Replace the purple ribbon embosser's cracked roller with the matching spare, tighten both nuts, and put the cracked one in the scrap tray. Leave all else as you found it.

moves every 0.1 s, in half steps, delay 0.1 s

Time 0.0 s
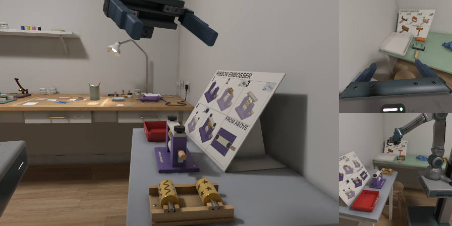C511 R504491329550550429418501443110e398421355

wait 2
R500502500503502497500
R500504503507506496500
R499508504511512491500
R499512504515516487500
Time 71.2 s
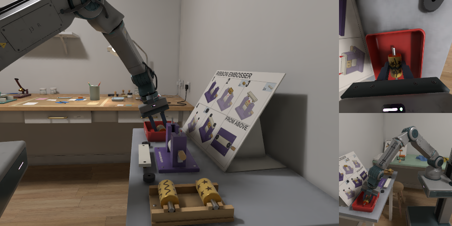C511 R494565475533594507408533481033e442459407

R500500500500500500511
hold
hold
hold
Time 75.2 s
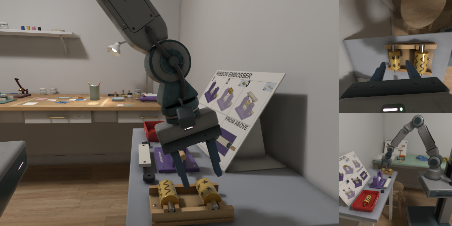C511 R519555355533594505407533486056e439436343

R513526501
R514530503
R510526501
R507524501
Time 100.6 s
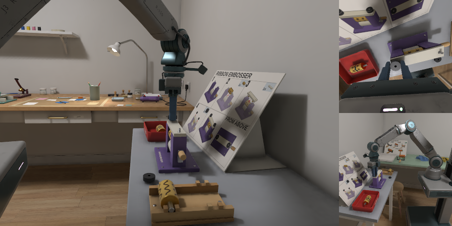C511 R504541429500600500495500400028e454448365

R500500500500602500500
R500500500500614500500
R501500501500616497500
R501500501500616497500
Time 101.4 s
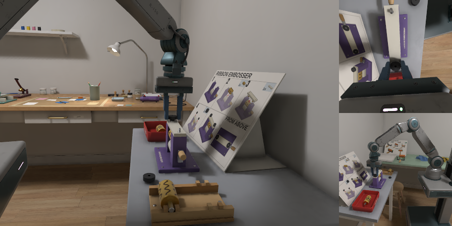C511 R504541428499600500400499495028e446443375

R503500503500614497500
R503500503500614497500
R504500501500616497500
R504500501500616497500
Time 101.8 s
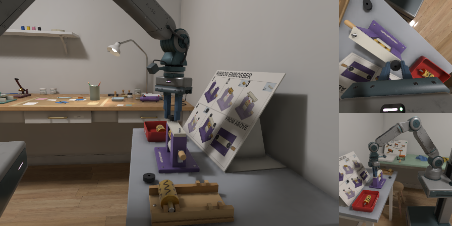C511 R503541429499600500429499571028e442442380

R504500501500614497500
R504500501497614497500
R504500501497616497500
R504500501499616499500
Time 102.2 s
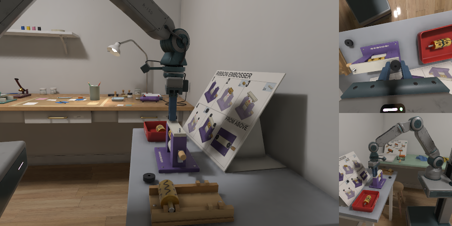C511 R503541429499600501505499600028e439442385

R506500500499614499500
R506500500499614499500
R506500500499616499500
R504500498499616499500
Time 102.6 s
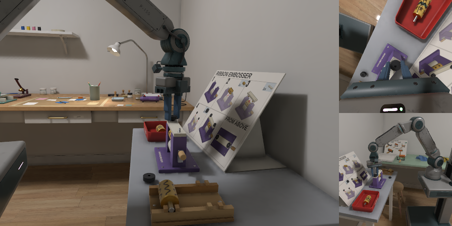C511 R504541429499600501577500564028e435442391

R504500498499616499500
R503500500497614500500
R503500500497590500500
R503500500499546499500
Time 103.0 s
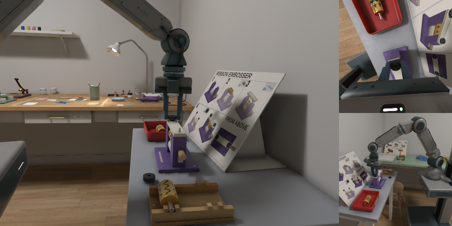C511 R504541429500600500599500485028e432443396

hold
hold
R503500500500500500512
hold
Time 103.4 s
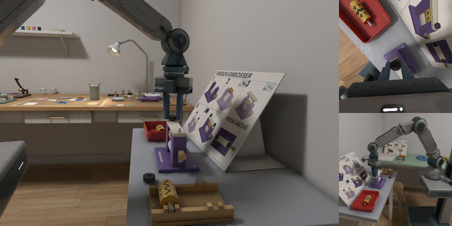C511 R504541429500600500594500465028e431444398

R500502500
hold
R499502501499490499500
R500500500500452500500
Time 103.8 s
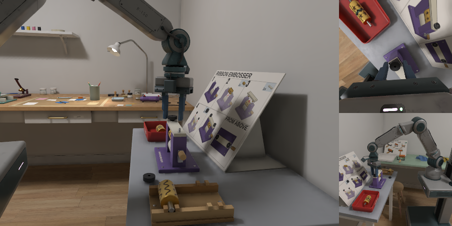C511 R504542429500600500594500465040e431444398

R499500499500412500500
R501498496500390500500
R500500500500384500500
R500500500500384500500
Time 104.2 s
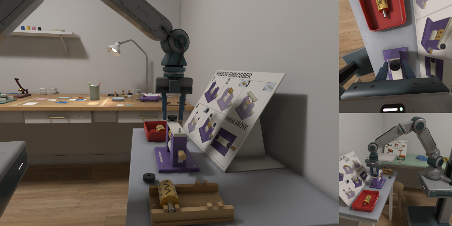C511 R504542429500600500598500517040e433443395

R501500499499386501500
R501498499499386501500
R500500500501386501500e522498468
R499500499501386501500
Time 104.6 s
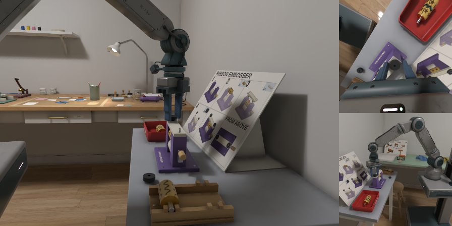C511 R504542429501600499553500585040e437442389

R500500497500384500500
R500500500499384501500
R500500500499386501500
R500500500500386500500
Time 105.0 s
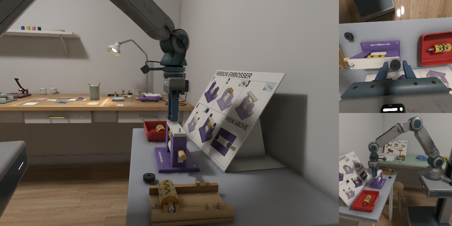C511 R504542429501600500483500598040e440442383

R500500500501386501500
R500500500500386503500
R500500500499384501500
R499500499500384500500
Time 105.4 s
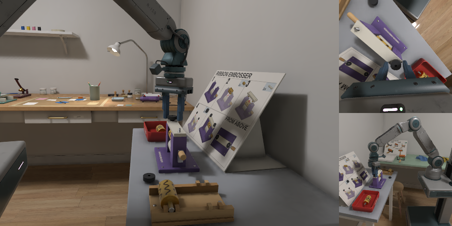C511 R504541429500600500411500545040e444443378

R499500499500386500500
R501500499500386500500
R500500500500386500500
R500500500499386501500
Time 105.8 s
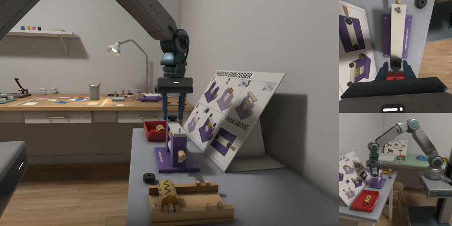C511 R504541429500600500407500463040e448444373

R499500499499384501500
R500500500500384503500e526516467
R500500500501394501500
R501500499500432500500
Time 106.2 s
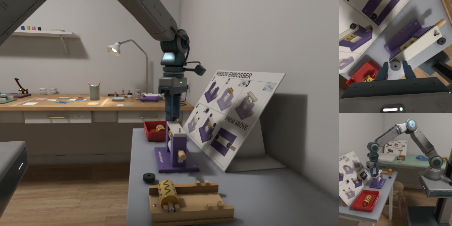C511 R504541429500600500465499406040e452446367

R500500500500474500500
hold
hold
R500500500500500500474
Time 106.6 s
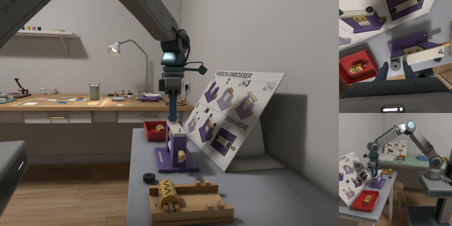C511 R504541429500600500495500400040e454448365

hold
hold
hold
R500500500500508500500
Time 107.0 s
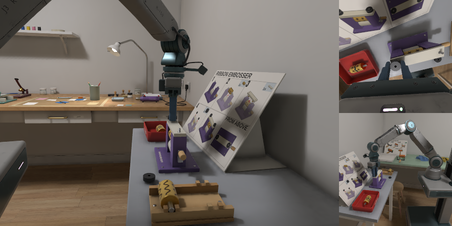C511 R504541429500600500495500400028e454448365

R500500500500548500500
R500500500500590500500
R500500500501610499500
R500500500501614499500
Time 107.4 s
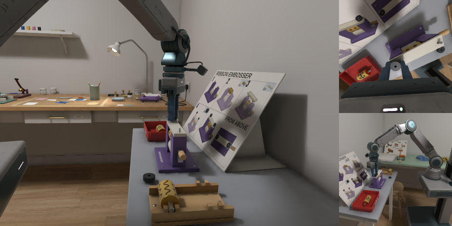C511 R504541429499600500463500407028e453447367

R500500500500614497500
R501500501500614497500
R501500501500616497500
R501500501500616497500
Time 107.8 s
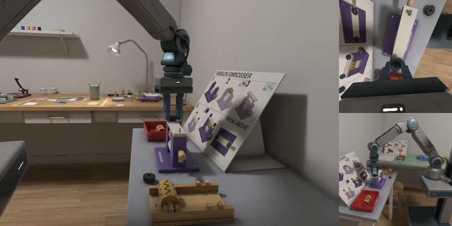C511 R504541428499600500407499464028e448444373

R501500501500614497500
R503500503500614497500
R504500501500616497500
R504500501500616497500
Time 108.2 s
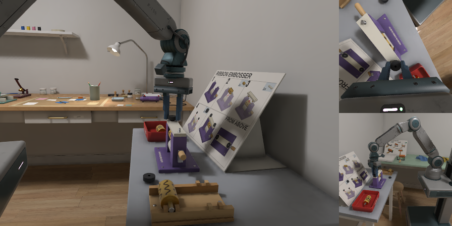C511 R504541428499600501411499545028e444442378

R504500501497614497500
R504500501497614497500
R504500501497616497500
R506500500497616497500
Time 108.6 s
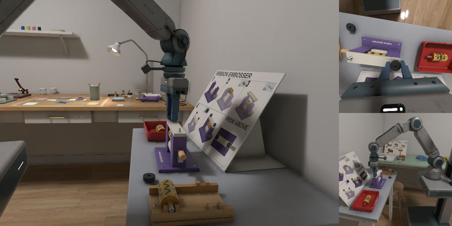C511 R503542429499600501474499597028e440442383

R506500500499614499500
R506502500499614499500
R506502500497616497500
R504502498499616499500
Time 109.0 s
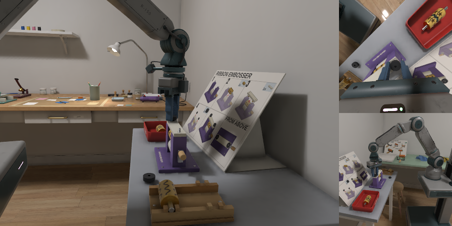C511 R503542429500600501554499584028e437442389

R504502498499614499500
R504502498499614499500
R504502498499616499500
R504502498499608499500
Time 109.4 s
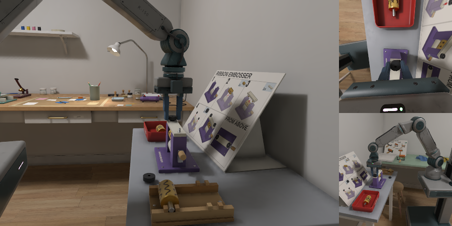C511 R504542429500600501596500527028e433443394

R503502497499568499500
R503502497497526500500
hold
hold
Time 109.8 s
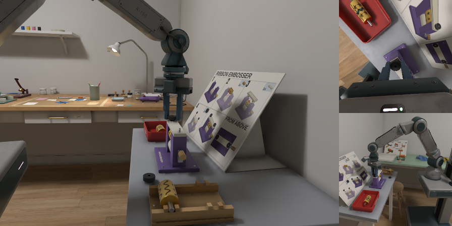C511 R504542429500600500594500465028e431444398

R501502499500500500512
R501502499500492500500
R501502499500452500500
R500502500500410500500
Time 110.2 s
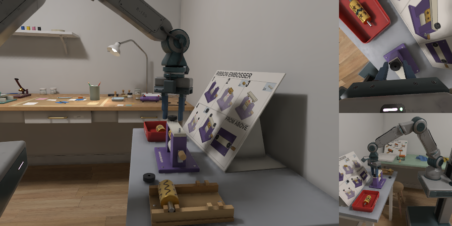C511 R504542429500600500594500465040e431444398

R500500500500388500500
R500500500500384500500
R500500500500386500500
R500500497500386500500
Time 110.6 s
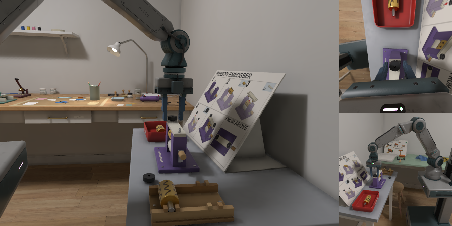C511 R504542429500600500596500528040e434443393

R500500497500384500500
R500498500499384501500
R500500500499386501500
R500500500500386500500
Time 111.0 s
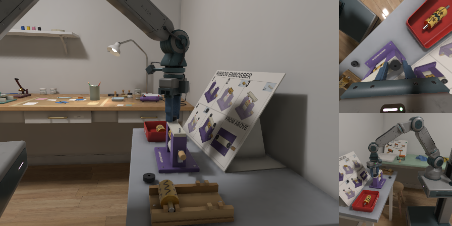C511 R504542429500600500534500594040e438442388

R500500497500386500500
R499498499500384500500e522502468
R500500500499384501500
R501500499500386503500
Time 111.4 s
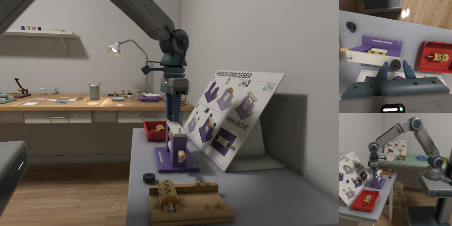C511 R504542429501600500453500588040e441442382

R500500500500386503500
R500500500500386500500
R500500500500386500500
R499500499500386500500
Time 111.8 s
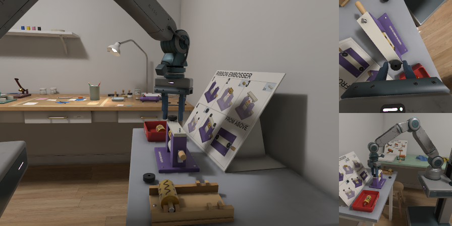C511 R504542429500600500403500525040e445443376

R500500500500384500500
R500500500500384500500
R500500500499386501500
R501500499499386501500
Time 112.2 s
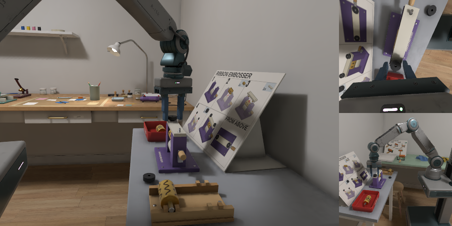C511 R504542429500600500417500445040e449445371

R499500499500384503500
R500500500501392501500
R500500500500432500500
R500500500500474500500
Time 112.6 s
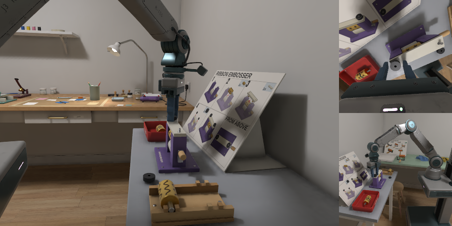C511 R504542429499600500474500403040e454447366

hold
hold
R500500500500502500473
R500500500
